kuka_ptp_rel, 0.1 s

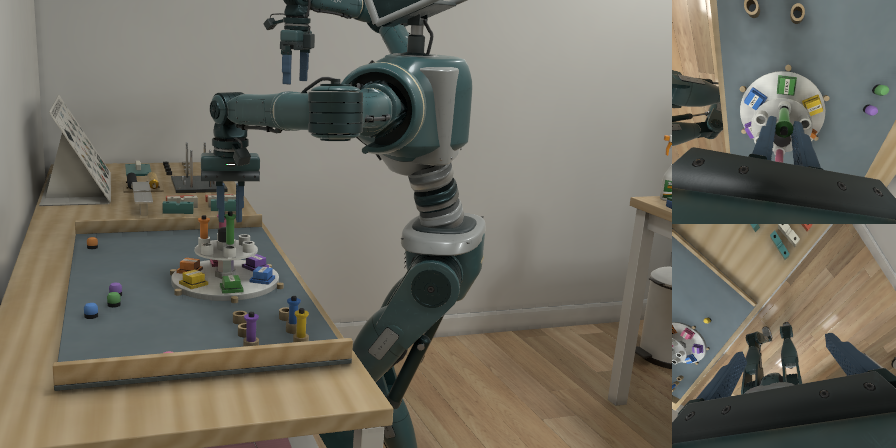R joints 139 42 -109 106 -52 96 -120, 378 -174 389, 0 0 -100, 0 -100 0, 110. L joints 47 98 -51 131 -88 84 -28, 294 387 165, 0 0 -100, 89 46 0, 23. Torso joints 400. Base. Camera -329 1688 557, 29 -92 -27, -95 -31 4

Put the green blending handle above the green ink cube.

L: PTP_REL {A1 -0.11, A2 -0.17, A3 -0.07, A4 -0.23, A5 -0.17, A6 -0.06, A7 -0.09}
L: GRIP(14.4)
